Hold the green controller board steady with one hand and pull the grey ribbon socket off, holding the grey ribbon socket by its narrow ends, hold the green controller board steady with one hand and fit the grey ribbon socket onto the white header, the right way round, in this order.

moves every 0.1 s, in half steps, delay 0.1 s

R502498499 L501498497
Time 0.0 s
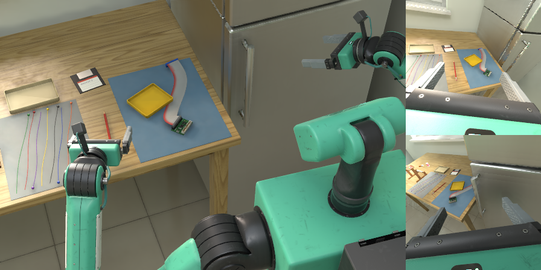C549 R571790575425543550557503582110e678827524 L437793507507531595600495495110e433848398

L503498498
R501498497 L508496502501502497500
L516492507504506491500
L523488512506510485500e497500511
L529484516508512482500e495498512
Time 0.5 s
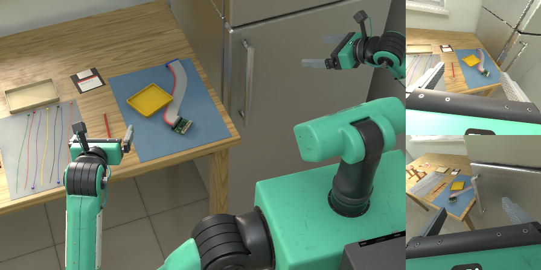C549 R571790574425544550557503582110e678827524 L439792509511529595599491492110e432849399

L537480521509516475500e495498516
L545474523512518468500e498500522
L551466526513522461500e496500525
L555460524511524455500e494500531
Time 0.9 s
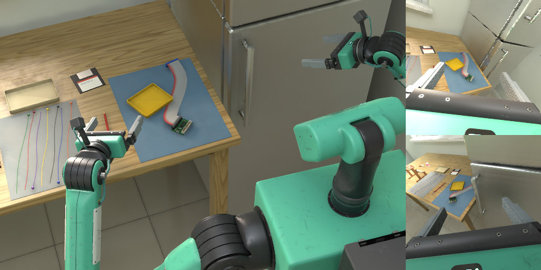C549 R571790574425544550557503582110e678827524 L447788514527519594594472479110e431848403

L555452524510528449500e494500535
L555444524511530441500e495500537
L550438525510530435500e495498540
L542432522505532431500e495498544
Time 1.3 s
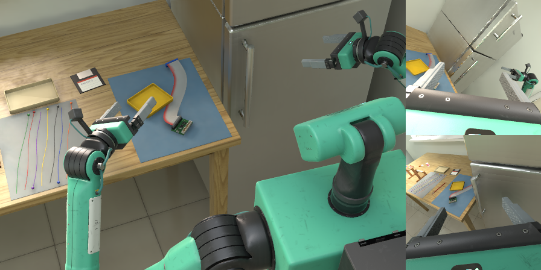C549 R571790575425544550557503582110e678827524 L458777519549496587569441458110e430848410

L532428524502534426500e494494547
L520426528499534420500e495492549
L508428535493534414500e494492551
L495434544487534411500e494490554
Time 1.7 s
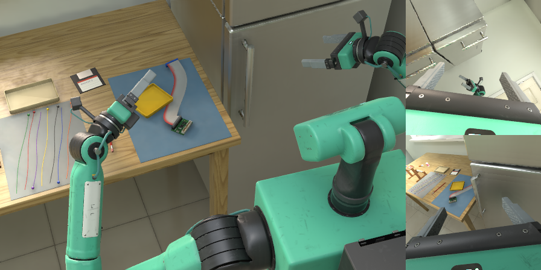C549 R571790575425544550557503582110e678827524 L464762526559464573515416447110e428846420

L480444555481534408500e494486554
L469456568473534407500e494484556
L462472581469532407500e494480556
L460492596462530407500e494476554
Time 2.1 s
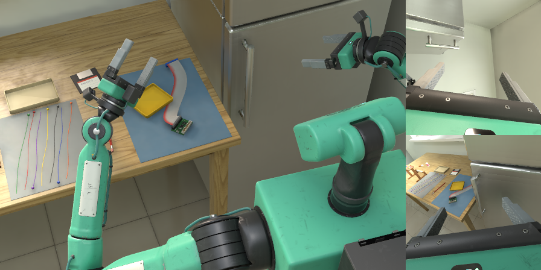C549 R571790575425544550557503582110e678827524 L460752537546442567453420463110e427843429

L460516609454528405500e494472554
L464540616450526406500e495470553
L471564620445522409500e494468551
L479586619440518412500e493464550
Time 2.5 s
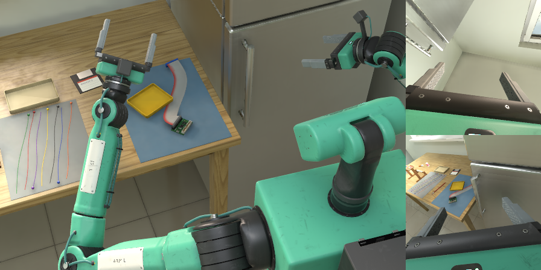C549 R571790575425544550557503582110e678827524 L451756563517444581404473502110e426836443

L493612619434516418500e494460551
L504634614428510424500e498458558
L519652608423504431500e505458566
L536664597419500437500e511452577
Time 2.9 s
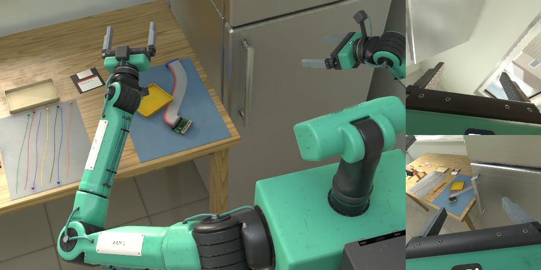C549 R571790574425544550557503582110e678827524 L450782589504484599407536509110e426829455

L550664577418498447500e517450580
L556656551417496457500e522448580
L558640525417494466500e524444576
L556622501420494471500e525438573
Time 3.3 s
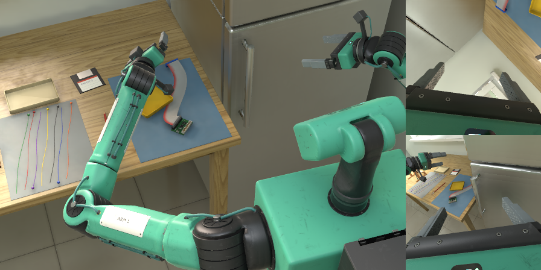C549 R571790575425544550557503582110e678827524 L460816604506541591427564476110e430818471

L549600482423494477500e525436566
L542578468428492481500e527436561
L534556458433492487500e529438557
L527536453438492491500e530438550
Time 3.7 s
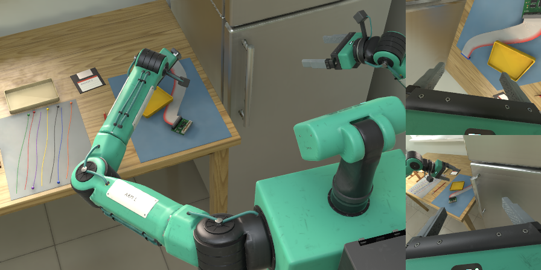C549 R571790575425544550557503582110e678827524 L470837601512581557439551440110e434805483

L518516454443490493500e530436545
L510502453449490494500e530442541
L507490455457492497500e527446535
L504482459461492496500e526452529
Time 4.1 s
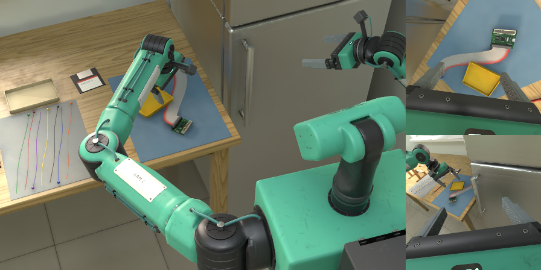C549 R571790575425544550557503582110e678827524 L474840591514597522446526420110e439792490

L503476464467492498500e526460527
L501474469472492499500e524464523
L500476475477494499500e521468518
L499480478483496498500e519480517
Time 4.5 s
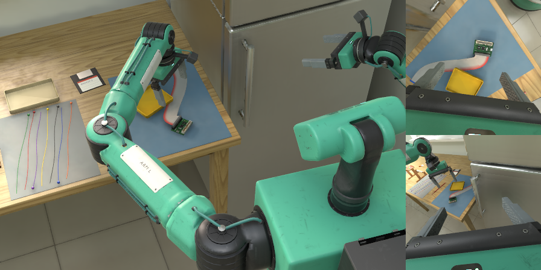C549 R571790575425543550557503582110e678827524 L474836585515599502450509414110e442785493

L500482484488496500500e514488513
L499490489493498499500e512492509
L499494494
L501496497498500501500
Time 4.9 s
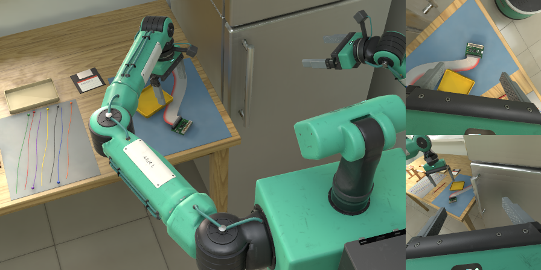C549 R571790575425544550557503582110e679826524 L474833582516598492452500412110e444782495

hold
L501498497
L498498497502500499460
R488500495500498500500 L499500498502500499460
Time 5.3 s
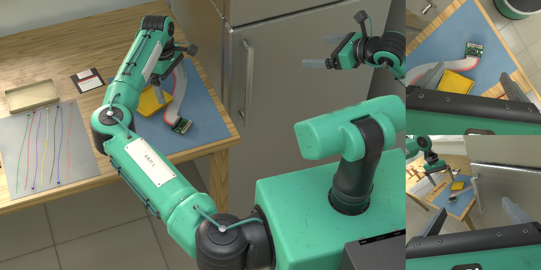C549 R571790575425544550557503582110e679826524 L474833582515598491452500412110e444781495

R472504491500494500500 L499504498500500500460
R451512486500490500500 L501510497500500500478
R435522481497486499500 L500514496
R421536473497482499500 L498516497
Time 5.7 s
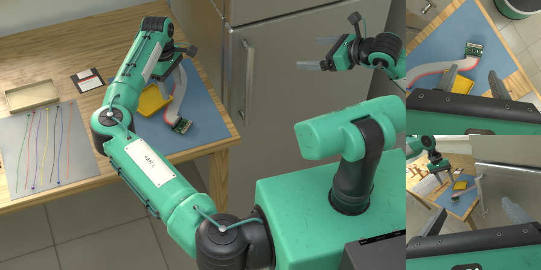C549 R566791573423544547553504585110e675828526 L474834582515598492452500412061e444782495

R413546468497478499500 L498520497
R414556465497476502500 L501520497
R417562466497478502500 L501520497
R424566467497478502500 L501518497
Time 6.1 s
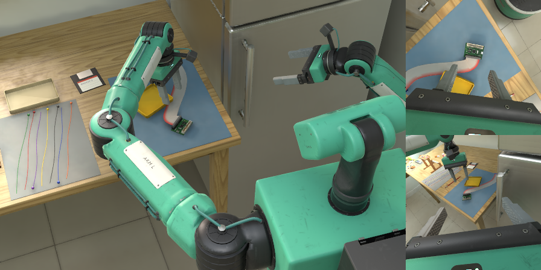C549 R546803567416545531538506592110e661836528 L474839582516598492453500412061e444785495

R427570468498478501500 L501520497
R430574468498478501500 L501520497
R429576471497476502500 L501520497
R434578475497478502500 L501518497
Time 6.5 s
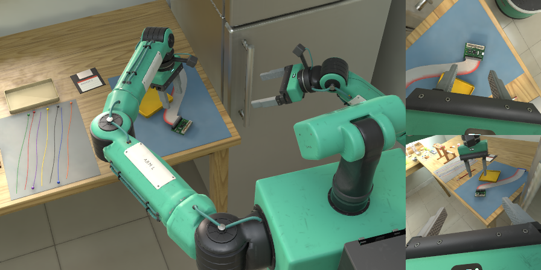C549 R530819561412545516522508597110e652843526 L474844582515598492453500412061e444787495

R434580477497478502500 L501520497
R435580481497478504500 L501520497
R433578487499478503500 L501520497
R437576494499478503500 L501520497
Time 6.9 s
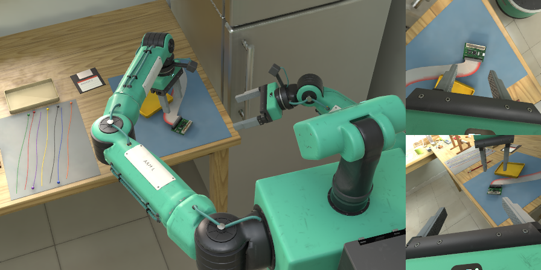C549 R515836557410543500505511599110e642849523 L474848581516598492453500412061e444790495

R443570500497480504500e440520495 L501518497
R450562505497482502500e440518495 L501514497e505504504
R457550508498486501500 L502512499
R465534511499490503500 L502508499
